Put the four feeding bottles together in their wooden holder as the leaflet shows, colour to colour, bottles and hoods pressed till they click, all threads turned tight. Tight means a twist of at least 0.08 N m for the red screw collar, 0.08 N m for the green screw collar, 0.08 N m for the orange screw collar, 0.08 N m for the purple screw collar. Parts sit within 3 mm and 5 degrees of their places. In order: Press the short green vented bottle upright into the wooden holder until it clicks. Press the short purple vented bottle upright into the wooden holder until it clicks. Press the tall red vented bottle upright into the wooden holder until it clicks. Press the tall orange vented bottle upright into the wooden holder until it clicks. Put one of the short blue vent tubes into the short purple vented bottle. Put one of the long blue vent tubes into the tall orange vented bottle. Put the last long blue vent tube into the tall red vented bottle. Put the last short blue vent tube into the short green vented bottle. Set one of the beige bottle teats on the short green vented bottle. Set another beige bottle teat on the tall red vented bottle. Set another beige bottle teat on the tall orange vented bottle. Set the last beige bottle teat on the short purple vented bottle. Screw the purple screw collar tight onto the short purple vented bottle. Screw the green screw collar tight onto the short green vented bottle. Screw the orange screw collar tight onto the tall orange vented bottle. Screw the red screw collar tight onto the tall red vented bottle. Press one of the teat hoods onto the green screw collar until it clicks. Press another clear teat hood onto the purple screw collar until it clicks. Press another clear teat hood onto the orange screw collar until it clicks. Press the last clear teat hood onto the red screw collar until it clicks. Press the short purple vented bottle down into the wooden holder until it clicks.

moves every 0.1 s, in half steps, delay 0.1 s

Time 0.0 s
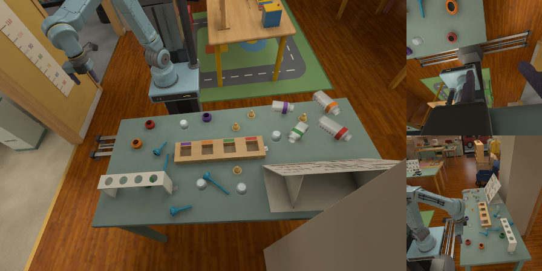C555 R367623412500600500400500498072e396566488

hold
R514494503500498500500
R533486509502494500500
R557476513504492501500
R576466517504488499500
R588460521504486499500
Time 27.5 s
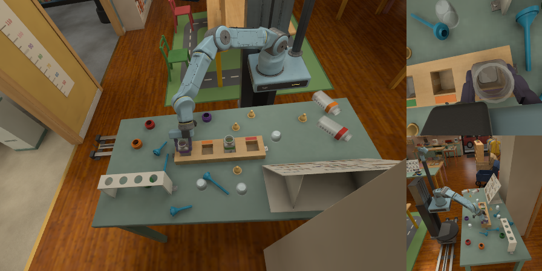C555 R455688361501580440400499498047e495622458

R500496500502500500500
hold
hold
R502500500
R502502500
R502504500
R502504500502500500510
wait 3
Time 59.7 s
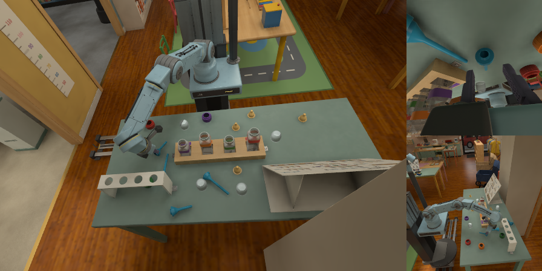C555 R418688361515595528412500548047e444624419

hold
R501524506
R502548509502500500500
R502548509
R501536506
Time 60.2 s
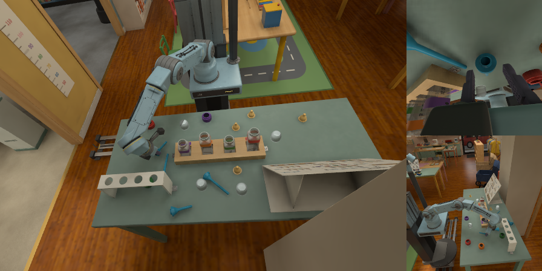C555 R418696362515594529412499548047e444625419

R497522505
R495512503
hold
R500500502
R500500500500500500487
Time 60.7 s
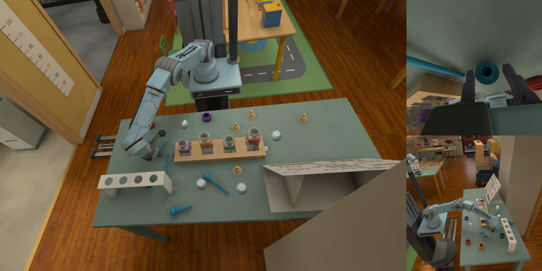C555 R417699363515594529412499548047e444626419

R500500500
hold
hold
R500500500500500500495
hold
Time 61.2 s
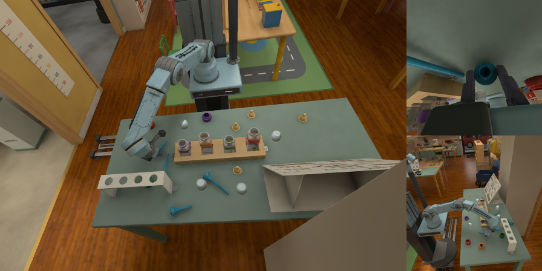C555 R417699363515594529412499548037e444626419

hold
hold
R500482500498496498500
R502462500495490493500
R506450499487478481500
R510450500481466470500
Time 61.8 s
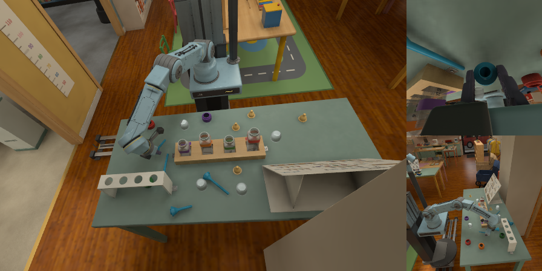C555 R418693363518595527410504543037e443624420

R514448501476460465500
R520446502474460464500
R524446501472460466500
R526448503468458467500
R528450503465460471500
